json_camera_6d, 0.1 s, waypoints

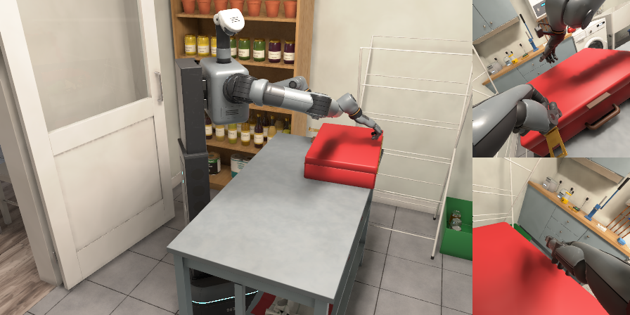R 635 -102 1988, 6 83 55, 98 4 -18, 0, tips 67 95 79, 27 81 104, 6 84 111, -16 79 106. L 426 -200 2172, 1 97 26, -91 -10 41, 0, tips 38 -63 102, 25 -43 66, 6 -40 65, -13 -37 60. Base. Camera 1748, -2 -90 -44
{"right": {"position": [0.635, -0.102, 1.988], "rotation": [0.171, -0.554, 0.815, 0.983, 0.044, -0.176], "gripper": 0.000, "thumb": [0.067, 0.095, 0.079], "index": [0.027, 0.081, 0.104], "middle": [0.006, 0.084, 0.111], "ring": [-0.016, 0.079, 0.106]}, "left": {"position": [0.426, -0.200, 2.172], "rotation": [-0.419, 0.236, -0.876, -0.908, -0.099, 0.408], "gripper": 0.000, "thumb": [0.038, -0.063, 0.102], "index": [0.025, -0.043, 0.066], "middle": [0.006, -0.040, 0.065], "ring": [-0.013, -0.037, 0.060]}, "base": [0.000, 0.000, 0.000]}

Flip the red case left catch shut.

{"right": {"position": [0.681, -0.097, 1.999], "rotation": [0.163, -0.549, 0.820, 0.984, 0.036, -0.172], "gripper": 0.000, "thumb": [0.066, 0.096, 0.079], "index": [0.028, 0.080, 0.104], "middle": [0.006, 0.084, 0.111], "ring": [-0.016, 0.078, 0.106]}, "left": {"position": [0.426, -0.200, 2.172], "rotation": [-0.411, 0.238, -0.880, -0.911, -0.094, 0.400], "gripper": 0.000, "thumb": [0.037, -0.065, 0.101], "index": [0.025, -0.042, 0.066], "middle": [0.006, -0.040, 0.065], "ring": [-0.013, -0.037, 0.060]}, "base": [0.000, 0.000, 0.000]}
